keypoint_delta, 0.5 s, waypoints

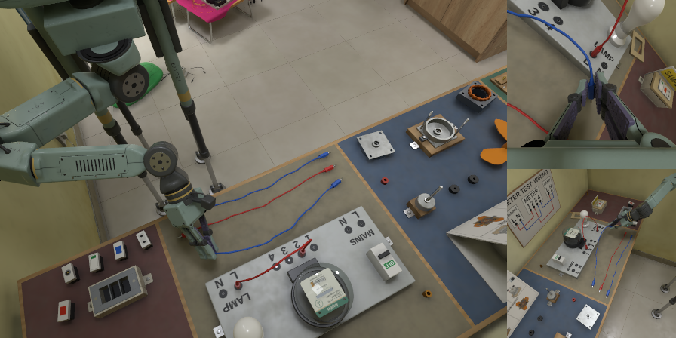R -134 752 217, 35 71 -61, -45 -44 -78, 13. Base. Camera 836, -3 86 50, 100 4 0

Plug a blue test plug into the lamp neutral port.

R517522509492446442493458470 B500500500
